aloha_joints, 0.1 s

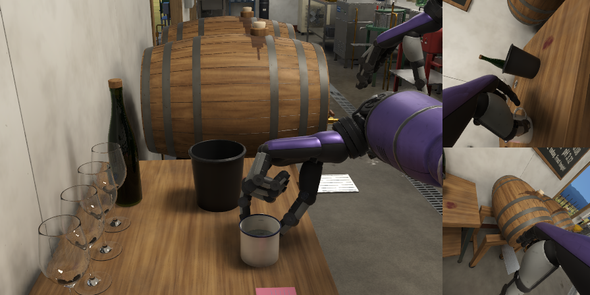R joints 108 11 -82 108 68 -100 93, 660 67 1121, 0 0 -100, 100 0 0, 168, tips 26 -18 216, 37 182 218, 7 183 219, -22 184 213, -49 181 180. L joints 83 89 -86 133 25 -87 57, 618 749 962, 4 57 -82, -94 -25 -23, 31, tips 38 -45 218, 37 -128 219, 11 -76 129, -17 -70 116, -38 -68 104. Torso joints 409. Camera 85 1420 1482, 65 -66 -38, -72 -70 -2
[1.448, 1.552, -1.510, 2.318, 0.440, -1.514, 0.989, 0.18, 0.038, -0.045, 0.218, 0.037, -0.128, 0.219, 0.011, -0.076, 0.129, -0.017, -0.070, 0.116, -0.038, -0.068, 0.104, 1.880, 0.198, -1.431, 1.879, 1.191, -1.739, 1.618, 1.00, 0.026, -0.018, 0.216, 0.037, 0.182, 0.218, 0.007, 0.183, 0.219, -0.022, 0.184, 0.213, -0.049, 0.181, 0.180, 0.409]

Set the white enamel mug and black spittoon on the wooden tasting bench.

[1.463, 1.543, -1.488, 2.320, 0.465, -1.537, 0.970, 0.18, 0.037, -0.044, 0.218, 0.036, -0.128, 0.219, 0.011, -0.076, 0.130, -0.017, -0.070, 0.116, -0.037, -0.068, 0.104, 1.880, 0.199, -1.430, 1.880, 1.191, -1.739, 1.618, 1.00, 0.026, -0.018, 0.216, 0.037, 0.182, 0.218, 0.007, 0.183, 0.219, -0.022, 0.184, 0.213, -0.049, 0.181, 0.180, 0.409]
